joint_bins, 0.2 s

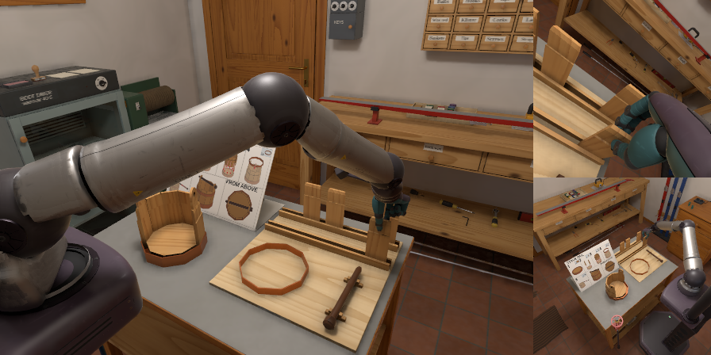R joints 43 74 26 54 -2 25 -41, 702 -305 140, -1 0 -100, 100 2 -1, 4, tips 15 37 123, 24 56 125, 7 55 125, -10 40 59, -21 40 54. Torso joints 843. Base. Camera -78 -475 669, 74 49 -46, 54 -84 -3

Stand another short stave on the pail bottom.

128 128 128 128 128 128 128 0 128 128 128 128 128 128 128 128 128 128 128 127 128 129 127 128 128 128 128
